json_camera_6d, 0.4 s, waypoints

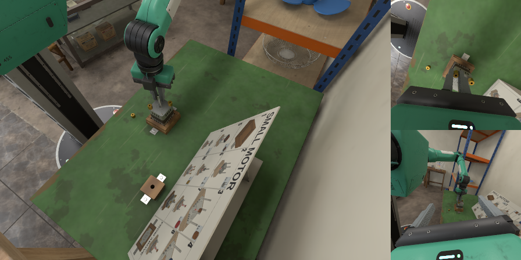R -469 21 321, 65 -62 43, 70 29 -65, 110. L -118 -109 662, 0 50 87, 97 20 -12, 13. Base. Camera 617, 0 -50 -87
{"right": {"position": [-0.469, 0.021, 0.321], "rotation": [-0.279, -0.731, -0.623, 0.704, 0.286, -0.650], "gripper": 0.110}, "left": {"position": [-0.118, -0.109, 0.662], "rotation": [0.236, -0.843, 0.483, 0.972, 0.205, -0.117], "gripper": 0.013}, "base": [0.000, 0.000, 0.000]}

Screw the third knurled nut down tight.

{"right": {"position": [-0.469, 0.021, 0.321], "rotation": [-0.278, -0.731, -0.624, 0.704, 0.286, -0.650], "gripper": 0.110}, "left": {"position": [-0.118, -0.109, 0.661], "rotation": [-0.467, -0.767, 0.440, 0.884, -0.407, 0.229], "gripper": 0.028}, "base": [0.000, 0.000, 0.000]}
